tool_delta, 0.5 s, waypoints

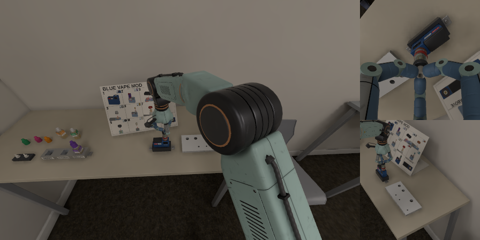R -78 502 450, 0 100 -1, -40 1 92, 8, tips 0 -11 131, 12 6 131, -10 6 131. Camera 1498, 0 69 73, 100 0 0

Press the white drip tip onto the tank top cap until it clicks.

R500500498500500500509t500493500i505503500m495503500
